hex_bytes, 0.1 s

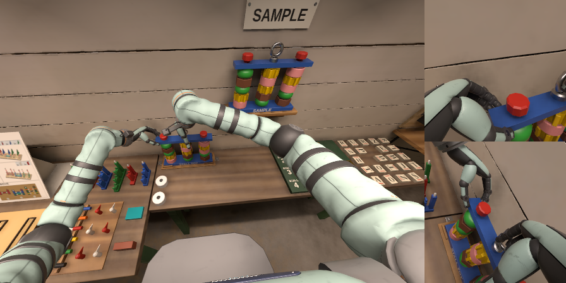R -111 410 384, 7 99 -12, -50 14 86, 58, tips 13 -10 103, 13 85 105, 5 36 62. L -236 455 425, 69 72 7, 10 0 -100, 32, tips 13 -17 105, 17 -61 105, 3 -61 105. Base. Head -6 46. Camera 634, 0 74 67, 100 0 0

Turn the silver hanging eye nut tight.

7FB7F080580080080043080080080080080D7FB800800800800800800800800800CBD800800800800800800800800800800800800800800
